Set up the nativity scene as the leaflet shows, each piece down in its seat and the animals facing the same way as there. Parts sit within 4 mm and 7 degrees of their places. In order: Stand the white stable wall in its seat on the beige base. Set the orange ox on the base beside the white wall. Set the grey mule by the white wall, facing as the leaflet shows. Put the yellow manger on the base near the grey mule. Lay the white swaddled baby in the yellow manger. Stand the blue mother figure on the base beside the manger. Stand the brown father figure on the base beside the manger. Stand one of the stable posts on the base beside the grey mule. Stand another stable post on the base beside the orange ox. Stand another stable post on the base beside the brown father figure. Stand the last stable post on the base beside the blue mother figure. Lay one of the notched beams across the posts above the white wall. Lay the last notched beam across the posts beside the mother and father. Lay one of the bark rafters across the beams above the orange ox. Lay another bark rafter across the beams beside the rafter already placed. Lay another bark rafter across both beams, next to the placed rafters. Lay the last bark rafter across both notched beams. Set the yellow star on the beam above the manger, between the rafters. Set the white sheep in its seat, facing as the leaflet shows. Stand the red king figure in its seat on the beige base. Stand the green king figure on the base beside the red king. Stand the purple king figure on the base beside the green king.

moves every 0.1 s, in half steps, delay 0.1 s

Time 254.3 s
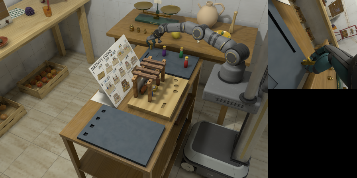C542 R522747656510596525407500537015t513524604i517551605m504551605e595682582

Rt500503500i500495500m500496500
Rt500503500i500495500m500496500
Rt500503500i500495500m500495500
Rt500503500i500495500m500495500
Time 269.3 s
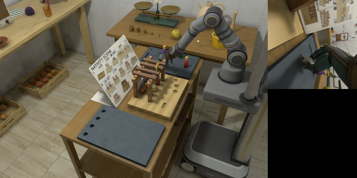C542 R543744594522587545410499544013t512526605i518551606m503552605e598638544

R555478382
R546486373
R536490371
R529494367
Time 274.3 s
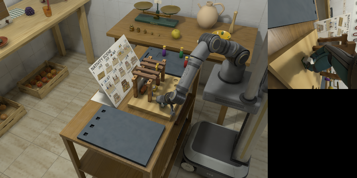C542 R532747495523586546411500545013t512526605i518551606m503552605e587655508

Rt500499500i500501500m500501500
Rt500498500i500502500m500502500
Rt500498500i500503500m500503500
Rt500497500i500503500m500504500
Rt501495499i500508499m500506500
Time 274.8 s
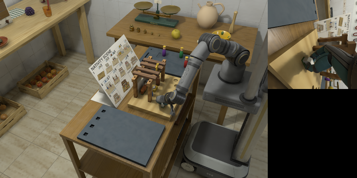C542 R532747495523586546411500545017t512523605i518553606m503553605e587655508

Ri500506499
Rt501498499
Rt500499500
R499496502
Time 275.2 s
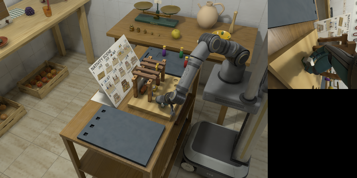C542 R532747495523586546411500545027t513519604i518559605m503559605e587655508

R499494502
R499484502
R501472503
R502464501
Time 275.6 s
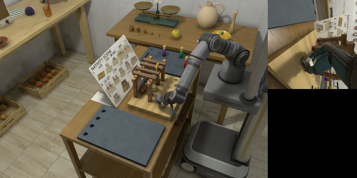C542 R532746495523586546411500545028t512519604i518559605m503559605e587654508

R502466501
R500476500
R499486502
hold
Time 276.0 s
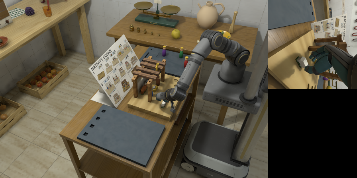C542 R532741495523586546411500545028t512519604i518559605m503559605e589651509

hold
R501500503
hold
R501496503500504500500t500495500i500505500m500506500
R501490503498506499500t500492500i500508500m500508500
R504478511495520502500
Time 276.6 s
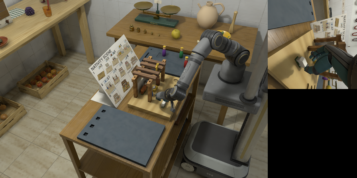C542 R532740495524586546411500546032t512517605i518562605m503562605e589651509

R507464526490538506500m500504500
R519458552486558511500
R533460578485568513500
R547470601487570514500
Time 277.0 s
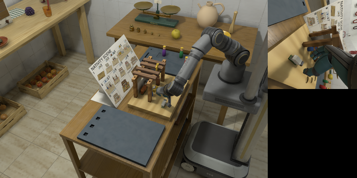C542 R534735500529589535424500565043t512511604i518567605m503567605e590649512

R554478613489566514500
R557482621491562514500
R558486624493558514500
R559488625494556513500
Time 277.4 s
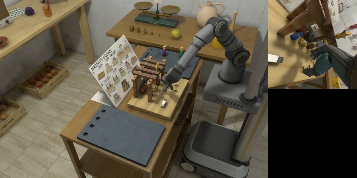C542 R543731518531594516454500589044t512511604i518567605m503567605e596640520

R560490623496554513500
R560492623497552512500
R560492623498550513500
R560494623500548513500
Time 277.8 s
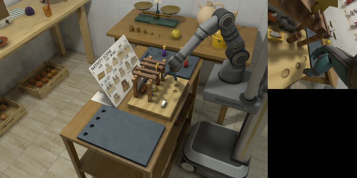C542 R553730538527596504484500599044t512511604i518567605m503567605e604634527

R561492621500548513500
R561494621502548514500
R559494620503550512500
R559496620503550512500
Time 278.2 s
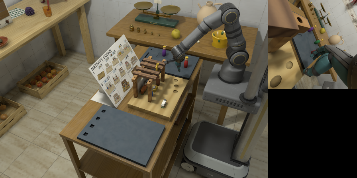C542 R563729558518598498513500599044t512511604i518567605m503567605e611630533

R559496620505552513500
R562496619506556514500
R562496619508560515500
R556500608511562514500
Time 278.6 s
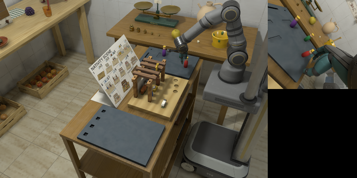C542 R573728579509599495543500590044t512511604i518567605m503567605e615629537

R547504592511562514500
R532508562511550510500
R516512535506530505500
R506510514
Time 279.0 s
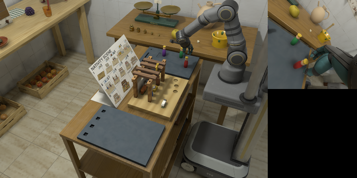C542 R580729593500600499571500570044t512511604i518567605m503567605e613630541

hold
hold
hold
R500510500
R499522502
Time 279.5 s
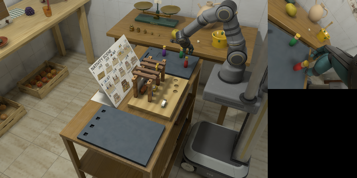C542 R581730594500600500573500569044t512511604i518567605m503567605e612630542

R499538502499500497500
R498550504
R501558503e463524522
R499562502
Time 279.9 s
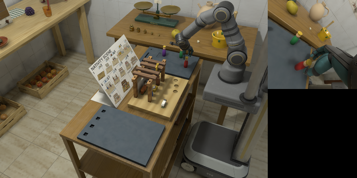C542 R581736594501600500573499569044t512511604i518567605m503567605e608632543

R501556503
R499546502
R499530502
R500516500
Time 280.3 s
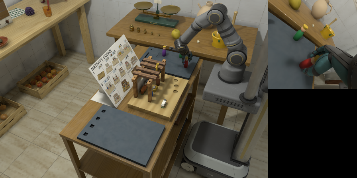C542 R581745595502600500573499569044t512511604i518567605m503567605e602637547

hold
hold
hold
Rt500504500i500497500m500497500
Rt500506500i500495500m500495500
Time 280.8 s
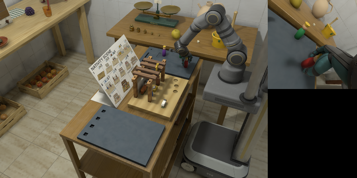C542 R581747594501600500573499569044t512511604i518567605m503567605e600638547

Rt500506500m500495500
Rt500505500i500495500m500495500
Rt500504500i500495500m500495500
Rt500504500i500495500m500495500
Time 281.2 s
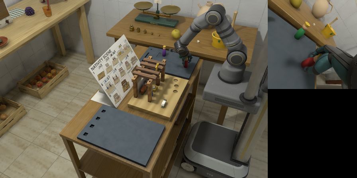C542 R581747594501600500573499569031t513517605i518561605m503561605e600638547

Rt500504500i500495500m500495500
Rt500504500i500495500m500495500
Rt500502500i500499500m500495500
Rt500499500m500494500
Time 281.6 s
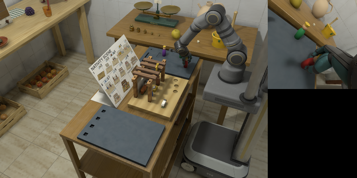C542 R581747594501600500573499569024t513520605i518557606m503556606e600638547

Rt500505499i500497499m500499499
Rt501506499i500496499
Rt500508499i500496499
Rt500506499m500499500
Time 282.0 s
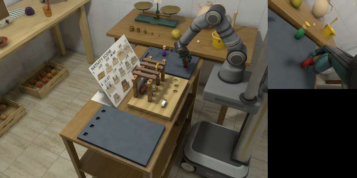C542 R581747594501600500573499569023t513520605i518556605m503555605e600638547

R500498500m500498500
R500490500
R500478500
R495448491500494500500
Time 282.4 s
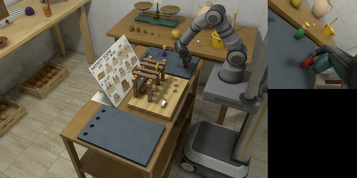C542 R581747594501600500573499569023t512521605i518556605m503555606e601637547

R491422478500488500500
R480418446500478500500
R468432415500470500500
R457456392500466500500
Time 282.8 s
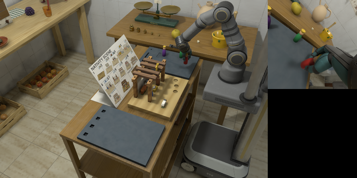C542 R579735589501600500567499574023t512521605i518556605m503555606e608632543

R453474381500466500500
R451486378498470499500
R451492376498472499500
R451494376498472499500
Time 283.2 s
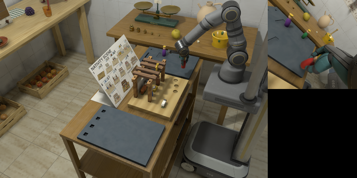C542 R571730569501600501551499586023t512521605i518556605m503555606e614629536

R451498376499470502500
R451502376499470502500
R451506376499470502500
R453514377498468499500
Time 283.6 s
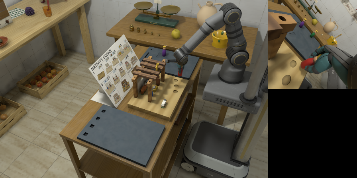C542 R562730548500600501535499594023t512521605i518556605m503555606e612629531

R455522382498466499500
R462540406497468501500
R473556433499474502500
R486554464499482502500
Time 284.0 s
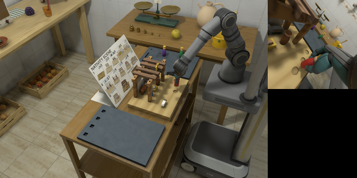C542 R555735529500600501517499599023t512521605i518556605m503555606e606633526

R494540486
hold
hold
hold
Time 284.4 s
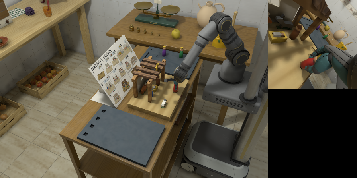C542 R554741525500600501511499599023t512521605i518556605m503555606e600636523

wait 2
R501502503498500499500
R500506504496500498500
R501508507
R501510507497500496500
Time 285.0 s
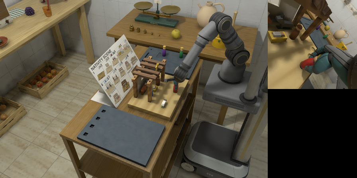C542 R554742525500600500511500599023t512521605i518556605m503555606e600636523

R502510505
R501512503
R499514502
R499514502
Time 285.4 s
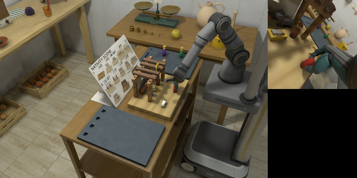C542 R554744526502600499511501599023t512521605i518556605m503555606e599637523

hold
hold
Rt502506499i499496500m501498499
hold
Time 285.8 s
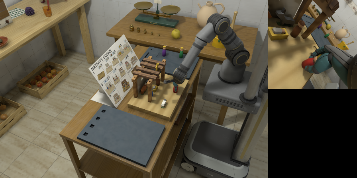C542 R554745526502600499511501599023t512520605i518556605m503555606e598638523

hold
Rt500503499i500498499
Rt499500500i500500499m499500500
Rt499499500i500501499m499501500
Rt500499500i500502500m500502500
